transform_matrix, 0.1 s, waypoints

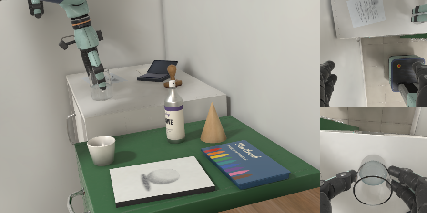R 673 232 861, 17 0 -98, 0 100 0, 61, tips 0 -45 176, 15 38 178, -15 39 178. L 519 476 1083, 0 0 -100, 0 -100 0, 152, tips 0 92 177, 15 -91 178, -15 -91 178. Camera 505 -1023 1154, 26 92 -30, 95 -30 -7
right matrix: -0.985 -0.003 0.174 0.673 -0.003 1.000 0.003 0.232 -0.174 0.003 -0.985 0.861; gripper: 0.061; thumb: 0.000 -0.045 0.176; index: 0.015 0.038 0.178; middle: -0.015 0.039 0.178
left matrix: 1.000 0.000 0.000 0.519 0.000 -1.000 0.000 0.476 0.000 0.000 -1.000 1.083; gripper: 0.152; thumb: 0.000 0.092 0.177; index: 0.015 -0.091 0.178; middle: -0.015 -0.091 0.178

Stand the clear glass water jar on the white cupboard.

right matrix: -0.986 0.004 0.168 0.673 0.003 1.000 -0.003 0.231 -0.168 -0.003 -0.986 0.861; gripper: 0.060; thumb: 0.000 -0.044 0.176
